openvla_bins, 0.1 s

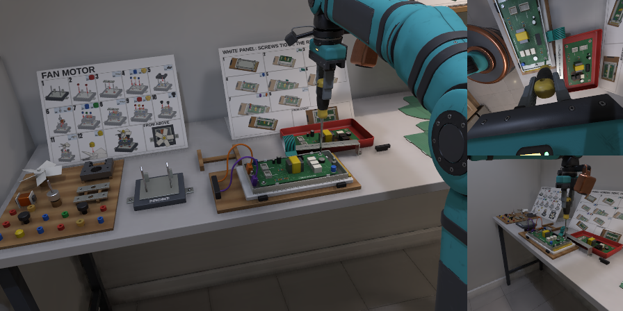R 223 -158 934, 5 87 49, -17 -47 86, 31. Camera 566, -8 -86 -50

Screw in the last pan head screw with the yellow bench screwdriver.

128 128 129 124 92 107 0
